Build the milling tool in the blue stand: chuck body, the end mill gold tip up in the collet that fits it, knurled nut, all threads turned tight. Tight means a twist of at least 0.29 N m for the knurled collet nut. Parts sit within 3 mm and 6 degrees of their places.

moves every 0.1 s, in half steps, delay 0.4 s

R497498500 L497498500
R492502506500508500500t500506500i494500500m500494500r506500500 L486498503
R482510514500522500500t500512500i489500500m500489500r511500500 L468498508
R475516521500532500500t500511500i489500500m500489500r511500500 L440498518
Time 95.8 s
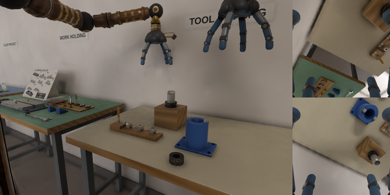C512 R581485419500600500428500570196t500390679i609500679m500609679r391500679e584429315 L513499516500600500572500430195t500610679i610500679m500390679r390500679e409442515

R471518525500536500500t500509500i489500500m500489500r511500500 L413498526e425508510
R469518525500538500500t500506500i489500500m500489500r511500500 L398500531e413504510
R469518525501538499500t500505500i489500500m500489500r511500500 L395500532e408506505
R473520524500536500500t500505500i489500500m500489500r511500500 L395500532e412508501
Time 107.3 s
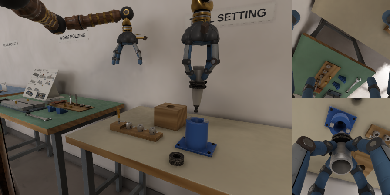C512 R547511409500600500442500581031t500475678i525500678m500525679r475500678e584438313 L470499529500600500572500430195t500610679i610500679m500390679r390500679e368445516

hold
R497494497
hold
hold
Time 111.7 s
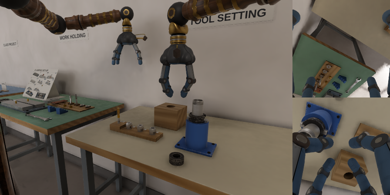C512 R527528420501600500446500584051t500464679i535500679m500535679r465500679e583451330 L470499530500600500572500430195t500610679i610500679m500390679r390500679e368445516

R422550540501518501500
R425552537501516501500
R433552531503516500500e462542563
R453546522503512500500
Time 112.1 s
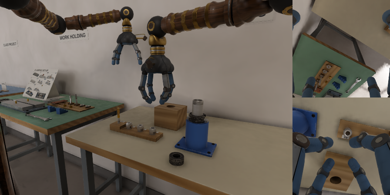C512 R508538429500600499458501591052t500464679i535500679m500535679r465500679e579459350 L470499530500600500572500430195t500610679i610500679m500390679r390500679e368445516

R472536513503508500500
R487518502
R497504497501502501500
hold
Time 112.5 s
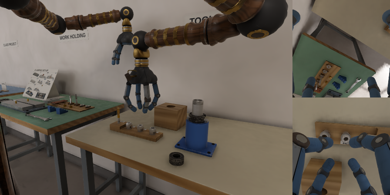C512 R493549438500600499470501595052t500464679i535500679m500535679r465500679e570470367 L470499530500600500572500430195t500610679i610500679m500390679r390500679e368445516

hold
hold
hold
hold
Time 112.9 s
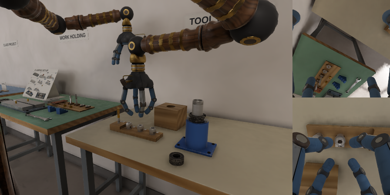C512 R491553439500600500473500596052t500464679i535500679m500535679r465500679e567474370 L470499530500600500572500430195t500610679i610500679m500390679r390500679e368445516

R503498497
hold
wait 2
R500520497
R501544499
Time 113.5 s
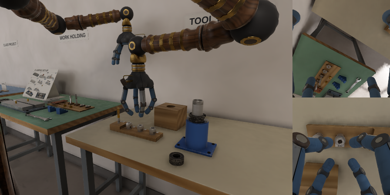C512 R491553439500600500473500596052t500464679i535500679m500535679r465500679e568474369 L470499530500600500572500430195t500610679i610500679m500390679r390500679e368445516

R504562498
R504568498t500502500i498500500m500497500r503500500e490526496
R503556497t500508500i492500500m500492500r509500500
R500536497t500512500i488500500m500488500r512500500
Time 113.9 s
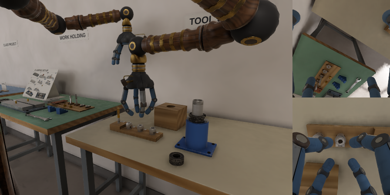C512 R491553439500600500473500596052t500464679i535500679m500535679r465500679e567475369 L470499530500600500572500430195t500610679i610500679m500390679r390500679e368445516

R500518497t500512500i488500500m500488500r513500500
Rt500512500i488500500m500487500r513500500
Rt500503499i495500498m500495498r505500498
Rt500509494i485500491m500484490r516500490
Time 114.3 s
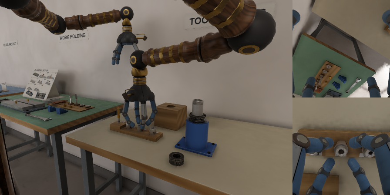C512 R492568439500600500473500596047t500467679i534500679m500533679r467500679e565480368 L470499530500600500572500430195t500610679i610500679m500390679r390500679e368445516

Rt500518488i473500482m500472481r527499481
Rt500516490i477501486m500476485r524499485
Rt500514492i480501488m500479488r521499487
hold
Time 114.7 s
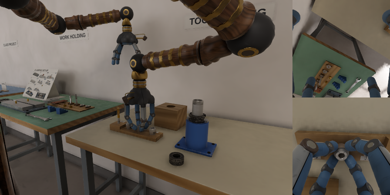C512 R492570439500600500473500596027t500477680i524500680m500524681r477501681e565482367 L470499530500600500572500430195t500610679i610500679m500390679r390500679e368445516

Ri480502488
hold
R500494497
R500478497
R500458497
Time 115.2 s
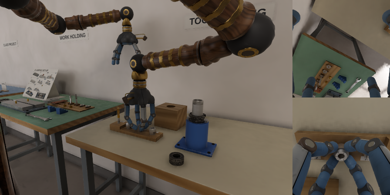C512 R492571439500600500473500596025t500478678i522499678m500522678r478500678e565482367 L470499530500600500572500430195t500610679i610500679m500390679r390500679e368445516

R508432494
R518412486t500515491i478502487m500478486r523498486e524452492
R534408477t500517490i475502485m500474484r526498484e531446475
R551414468t500519489i472502483m500472482r529498482e535450456
R562422462t500520488i471502482m500470481r530498481e537450442
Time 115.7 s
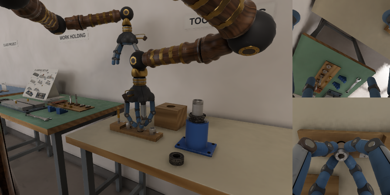C512 R492566439500600500473500596025t500478678i522499678m500522678r478500678e566480367 L470499530500600500572500430195t500610679i610500679m500390679r390500679e368445516

R570428459e535450435
R575434457e531452431
R576440456
R577446454
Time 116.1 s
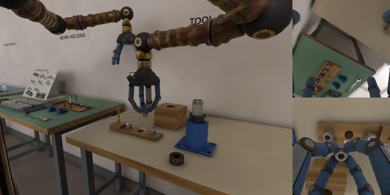C512 R499548435500600501473499596025t500478678i522499678m500522678r478500678e573469361 L470499530500600500572500430195t500610679i610500679m500390679r390500679e368445516

R580450451
R581454450e515460416
R584456450
R586464451
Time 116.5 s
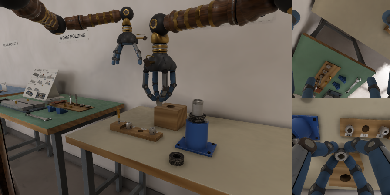C512 R515533426500600501473499596025t500478678i522499678m500522678r478500678e580459345 L470499530500600500572500430195t500610679i610500679m500390679r390500679e368445516

R580472454
R561488463
R540502474
R519504488e499496486
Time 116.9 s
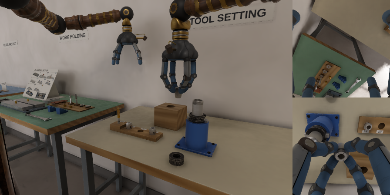C512 R533523416500600501473499596025t500478678i522499678m500522678r478500678e584451325 L470499530500600500572500430195t500610679i610500679m500390679r390500679e368445516

hold
hold
hold
hold
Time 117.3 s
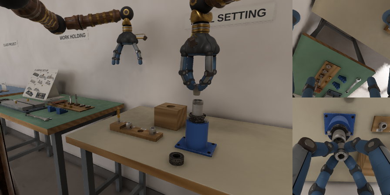C512 R547520408499600500473499596025t500478678i522499678m500522678r478500678e583449310 L470499529500600500572500430195t500610679i610500679m500390679r390500679e368445516

hold
R499514499m501471481r530497481
R499528499
R497532497
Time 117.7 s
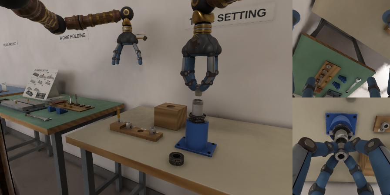C512 R547520408500600500473500596025t500478678i522499678m500522678r478500678e583449310 L470499530500600500572500430195t500610679i610500679m500390679r390500679e368445516

R499528499
R499524499
R497520497
hold
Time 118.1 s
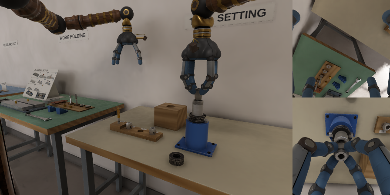C512 R547525408500600500473500596025t500478678i522499678m500522678r478500678e583451310 L470499530500600500572500430195t500610679i610500679m500390679r390500679e368445516

R500502497
hold
hold
R499496499t500516491i478502487m501477487r523497486
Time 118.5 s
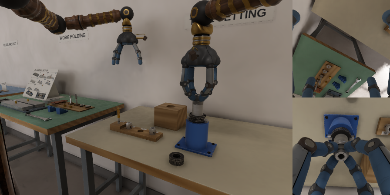C512 R547530408500600500473500596025t500478678i522499678m500522678r478500678e583454310 L470499530500600500572500430195t500610679i610500679m500390679r390500679e368445516

Rt500505497i492501496m500492496r508499496
R499494499t500499500i501500500m500501500r499500500
Rt500499500i501500500m500501500r499500500
Rt500499500i502500500m500501500r499500500
Rt500498499i502500499m500502499r499500499
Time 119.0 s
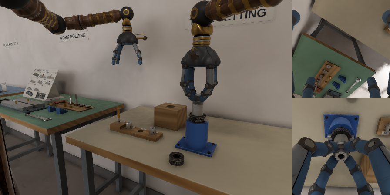C512 R547530408500600500473500596025t500478678i522499678m500522678r478500678e583455310 L470499530500600500572500430195t500610679i610500679m500390679r390500679e368445516

Rt500494499i506500499m500506499r494500499
Rt500493500i507500500m500508500r492500500
R500498497t500494501i506500501
R497496497i503501501m501502501r498500501
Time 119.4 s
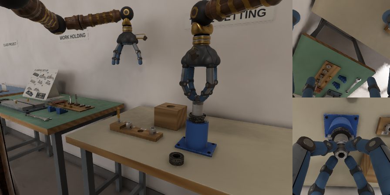C512 R547530408500600500473500596029t500476678i524499678m499524679r476500679e583454310 L470499530500600500572500430195t500610679i610500679m500390679r390500679e368445516

R490484502t500503500i496501499m501495499r506500499
R478474509t500501501i499500501m500499501r501500501e504482528
R450478525t500503499i496500498m500496498r504500498
R424492542500498500500t500507497i490500496m500490496r510500495
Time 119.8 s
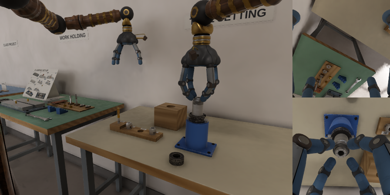C512 R547529408500600500473500596043t500468678i531499678m499531678r469500678e583454310 L470499530500600500572500430195t500610679i610500679m500390679r390500679e368445516

R409504549t500500501i501500501m500501501r499500501
R407512551t500498501r496500502e493514605
R407518548t500496502
R409518546
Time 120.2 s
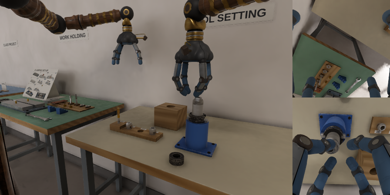C512 R540525412500600500473500596038t500471678i528500677m500528678r473500678e583452315 L470499529500600500572500430195t500610679i610500679m500390679r390500679e368445516

R409520546m500501500
R410522548e470524600
R410524548e465520601
R410524548501498501500
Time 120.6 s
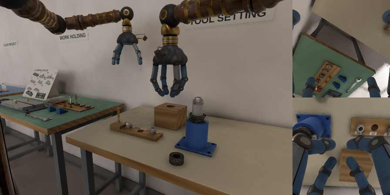C512 R520529423500600500472501596039t500470679i529500679m500529679r471500679e582455337 L470499530500600500572500430195t500610679i610500679m500390679r390500679e368445516

R410526545
R411526546
R411526546e444520587
R413528545
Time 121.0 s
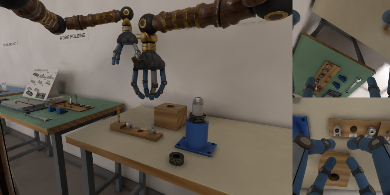C512 R502533433500600499472501596040t500470679i530500679m500530679r471500679e575460360 L470499530500600500572500430195t500610679i610500679m500390679r390500679e368445516

R414528543503498500500
R418526542
R435520533
R456512522e466506534
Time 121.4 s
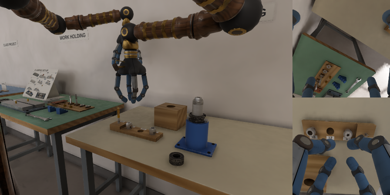C512 R480540445500600499471501596040t500470679i530500679m500530679r471500679e564466380 L470499530500600500572500430195t500610679i610500679m500390679r390500679e368445516

R479504508501500501500
R494500500
hold
hold
